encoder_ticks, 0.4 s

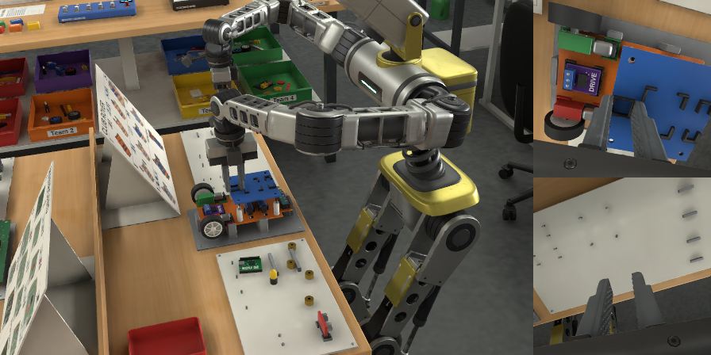R joints 123 74 -116 114 -80 92 49, 378 -342 151, 0 0 -100, -18 -98 0, 23. L joints 101 9 -102 84 -78 81 -22, 446 -16 103, 0 0 -100, -100 9 0, 21. Torso joints 400. Base. Camera 769 1293 948, -25 -81 -53, -95 32 -5
3447,2889,733,3342,1141,3097,2602,23,3201,2151,884,3002,1166,2971,1793,21,400,0,0,2048

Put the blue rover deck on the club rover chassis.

3447,2889,733,3342,1141,3097,2602,23,3198,2151,882,3006,1161,2966,1791,0,400,0,0,2048
